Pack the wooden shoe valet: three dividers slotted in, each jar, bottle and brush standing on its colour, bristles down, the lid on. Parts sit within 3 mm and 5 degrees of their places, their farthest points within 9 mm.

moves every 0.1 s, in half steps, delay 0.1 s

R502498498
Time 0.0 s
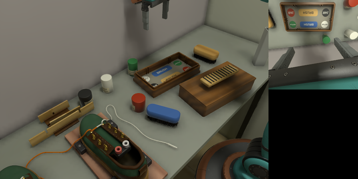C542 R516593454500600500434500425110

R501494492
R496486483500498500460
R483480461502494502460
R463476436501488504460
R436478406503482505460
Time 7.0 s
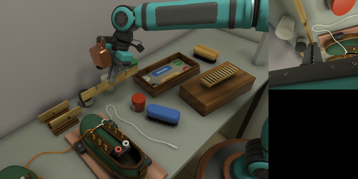C542 R476627411468591474563500423004

R652500610
R652502610500506498500
R652506610
R652510610500506498500
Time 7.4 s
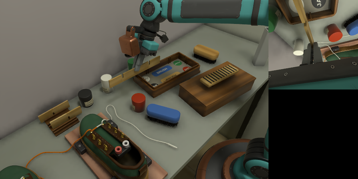C542 R500627427467591474561500421004

R648512608
R634520596502504498500
R614526581502504498500
R577532555
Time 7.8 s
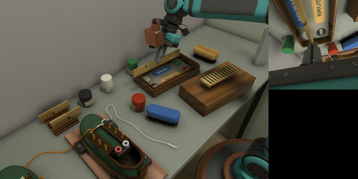C542 R523631444467591476559500419004

R546532533
R520524515
hold
hold
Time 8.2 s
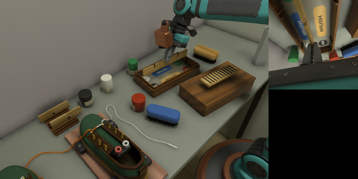C542 R527634447467591476559500419004

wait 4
R500498498
hold
hold
R502500498
R502504498
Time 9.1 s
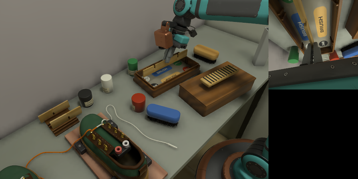C542 R527635447467591476559500419004

R504506501
R504510501
R504512501
R504512501
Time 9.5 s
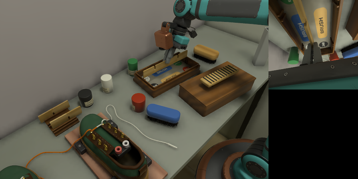C542 R527636447467591476559500419004

R502512498
R502512498
R502516498
R500518498
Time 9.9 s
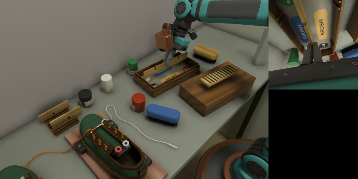C542 R527638447466591476559500419004

R500520498
R500522498
R498524498
R498524498
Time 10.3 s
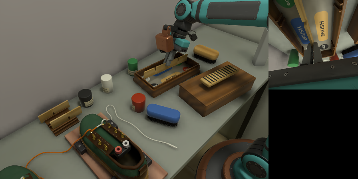C542 R528640447466591476559500419004

R498524498
R498524498
R498524498
R498530498
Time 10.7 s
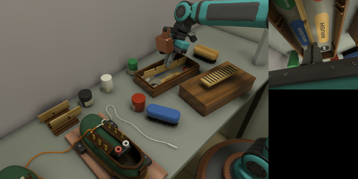C542 R528641447466591476559500419004

R499534496
R500498498500500498500
hold
hold
hold
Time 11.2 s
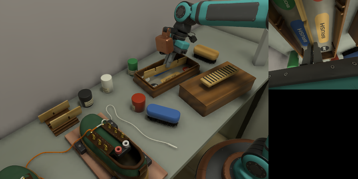C542 R527641447466591475559500419004

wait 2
R500498498
R500502498
R500506498
R500510498
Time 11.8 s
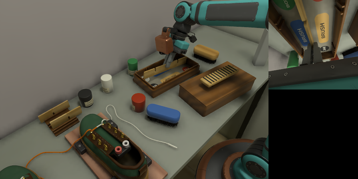C542 R527641447466591476559500419004

R500514498
R500518498
R500520498
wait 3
R500522498
R500526498
R500530498
R500534498
R500538498
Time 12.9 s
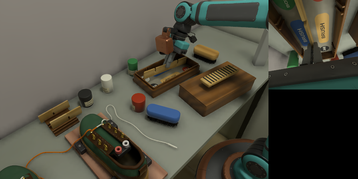C542 R527642447465591476559501419004

R500540498
R500538498
hold
hold
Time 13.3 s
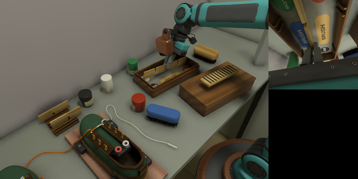C542 R527643447465591476559501419004

hold
hold
R500532498
R500536498
R500540498
R500544498
R500548498
R500552498
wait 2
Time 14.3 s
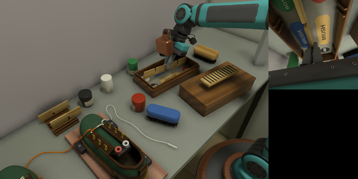C542 R528645447466591476559501419005

hold
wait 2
R498508498
R498498498500502498511
R498496498
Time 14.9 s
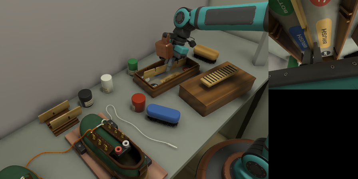C542 R528647447466591476559500419004

hold
hold
hold
hold
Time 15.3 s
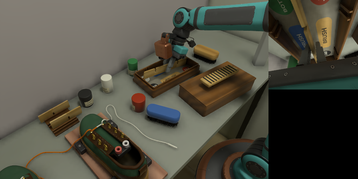C542 R527647447467591476558500419015

R502498498
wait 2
R502490498497500504500
R502482500495498509500
R502476500492498513500
R502474500492498515500
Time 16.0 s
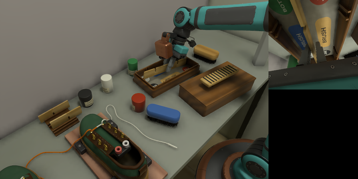C542 R527646447465590475558500419015

R502480500492500511500
hold
hold
R500498498500500502485
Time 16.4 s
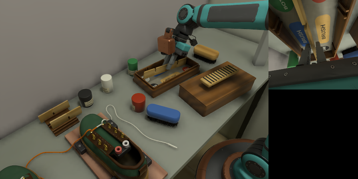C542 R527643447460587471559500419015

hold
hold
R502498498500500500500
hold
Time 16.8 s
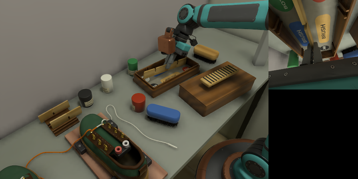C542 R527643447459587471559501419004

hold
R502494498503500496500
R502488500505500495500
R502482500507500491500
R502478500508500489500
R502478498508500489500
R502478498508500489500
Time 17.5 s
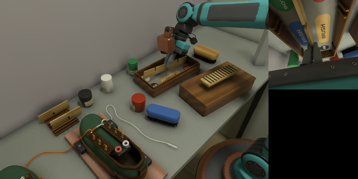C542 R528641447463589473559500419004

R502482500507500491500
hold
hold
hold
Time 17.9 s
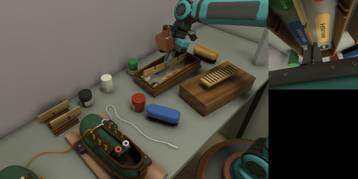C542 R527639447466591476559500419004

hold
R504502501500500502500
R506506501497500506500
R508512503493500507500
R510514503493500509500
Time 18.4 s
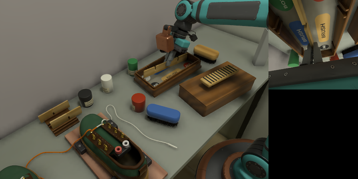C542 R528640447464589474559500419004

R508508503490500511500
R508500503490500513500
R508488503488500516500
R506478503487500518500
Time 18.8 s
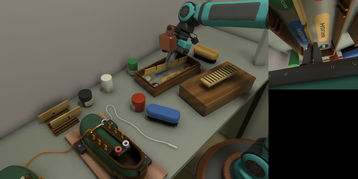C542 R529641448457585469559500419004

R506468503485500520500
R504464501485500520500
R502466500487500518500
R500470498490500513500
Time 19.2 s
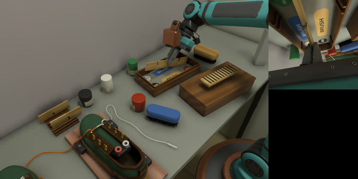C542 R529637448448577462559500419004

R497476495495500509500
R497482493
R497488493498500502500
R499492496
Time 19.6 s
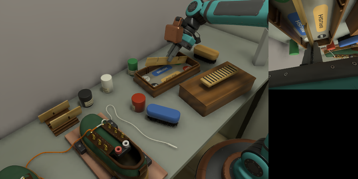C542 R529634448445573460558500419004

hold
R500496498500500500500
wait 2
R502502498
R502506500
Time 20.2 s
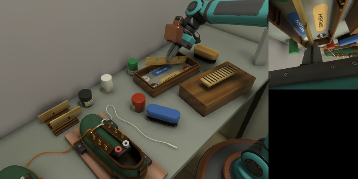C542 R528633448444573460558500419004

R502510500
R500512500
R498514498505500497500
R497518495507500495500
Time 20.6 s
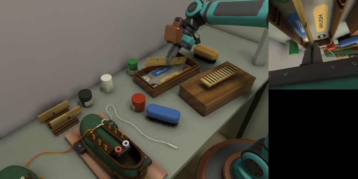C542 R528635448445574461558500419004

R497520493507500491500
R495520493510500489500
R493520493510500487500
R493518493510500487500
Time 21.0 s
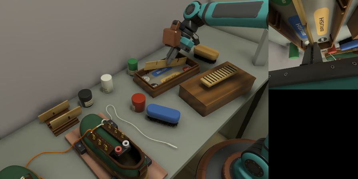C542 R528639447450579464558500419004

R493518493510500487500
R493516493510500489500
hold
hold
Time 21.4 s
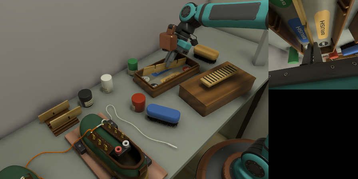C542 R527641447455584468558500419004

hold
R501498496500500500500
hold
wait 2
R499496496
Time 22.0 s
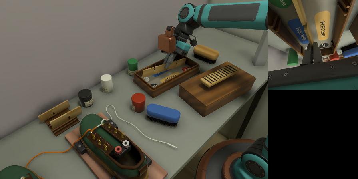C542 R526642446456584469558500419004

R495492495500500498500
R495486493505500493500
R497478495510500485500
R501472496515500480500
R502470498515500478500
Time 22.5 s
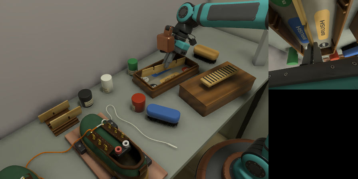C542 R526640446460587471558500419004

R508478503513500482500
R511488508
R511496508505500495500
hold
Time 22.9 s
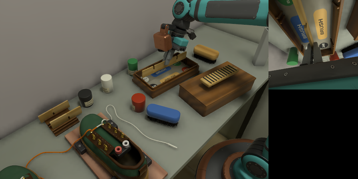C542 R527637446468592477558500419004

hold
hold
R502496498
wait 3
R498500498
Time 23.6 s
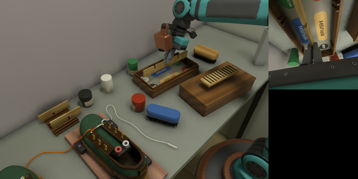C542 R527637447468592477558500419004

R497502495500500502500
R497504495
R500504498
R502504500
R504504501
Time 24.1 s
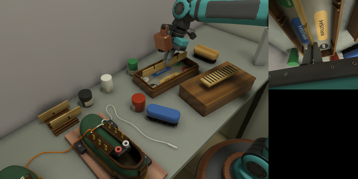C542 R527638446468592477558500419004

R504504501
R504504501
R502504500500500498500
R502506500503500496500
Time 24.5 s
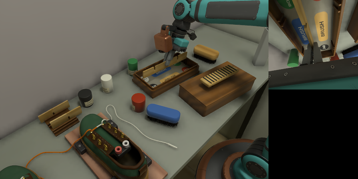C542 R527639447468592477558500419004

R502508498
R502506498503500496500
R502504498
R500502498
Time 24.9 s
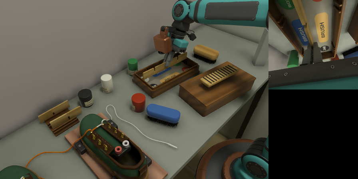C542 R527640447470593478558500419004

hold
hold
hold
R502500498
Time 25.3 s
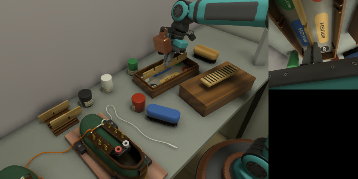C542 R527640447470593478558500419004

R502502498
R502506498
R502510498
R502514498
R502514498
R502516498
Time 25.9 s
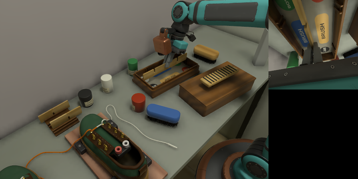C542 R527641447470593478558500419004

R502514500
R500516500
R500514500
R500516498
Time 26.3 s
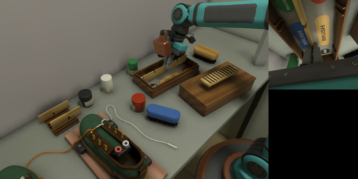C542 R527644447470593478558500419004

R502514498
R502516498
R502516498
R502516498
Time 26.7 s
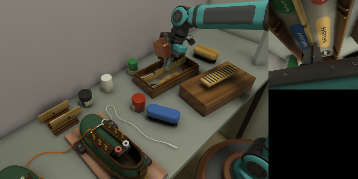C542 R527646447470593478558500419004

R500514498
R500512500
hold
hold
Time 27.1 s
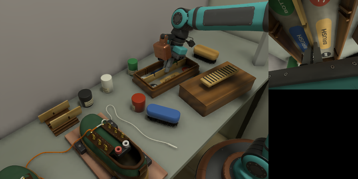C542 R527647447470593478558500419004

hold
R502504500
R502502500500500500510
R502500500
hold
R500496498502500500500
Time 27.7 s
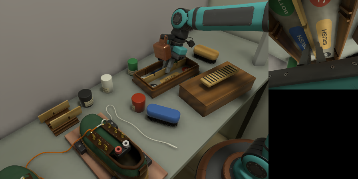C542 R527648447470593477558499419014

hold
hold
hold
hold
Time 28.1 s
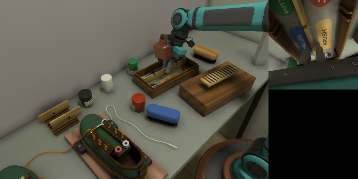C542 R527648447470593478558500419014

R502500498
R502502498
R502506498
R500510498
R500512498
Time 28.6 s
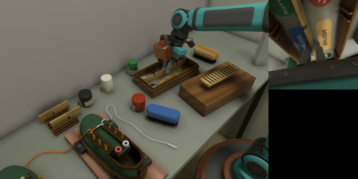C542 R527649447470593478558500419014

R500512498
R502512500
R502512500
R502510500
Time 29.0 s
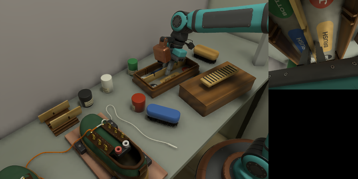C542 R527651447470593478558500419014

hold
hold
R502508498500500500486
hold
hold
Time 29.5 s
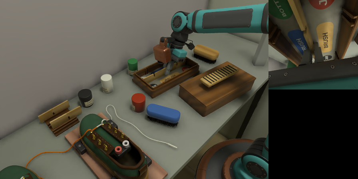C542 R527651447470593478558500419004

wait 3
R500508498503500494500
R500510498507500491500
R500510498510500485500
R500510498515500482500
hold
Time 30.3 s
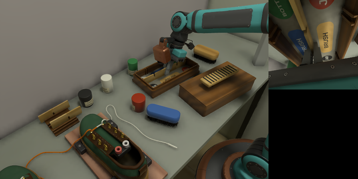C542 R527651447472594480558500419004

hold
hold
hold
hold
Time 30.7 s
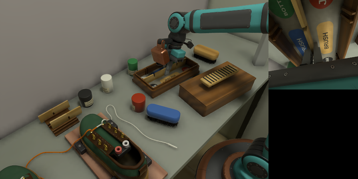C542 R527651447477596483558500419004

R500498498500500500500
hold
hold
hold
R502498498
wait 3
R500498498500500500510
hold
hold
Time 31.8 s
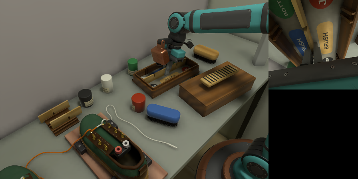C542 R527651447476596483558500419014

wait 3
R500506498502500498500
R500512498
R500516498503500496500
R500518498500500498486
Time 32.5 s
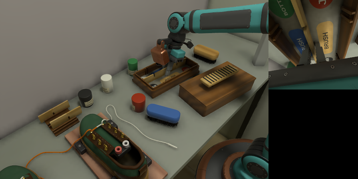C542 R527651447477596484558500419014

R500520498
hold
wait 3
R500520498503500494500
R498520498507500491500
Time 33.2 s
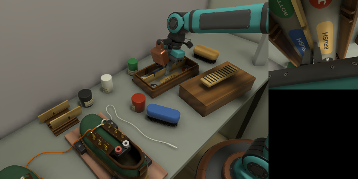C542 R527651447478596484559500419004

R498520498510500485500
R498520498515500482500
hold
hold
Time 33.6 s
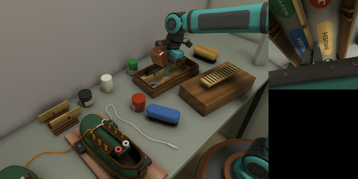C542 R527651447484598488559500419004

hold
hold
hold
R500498498500500500500
hold
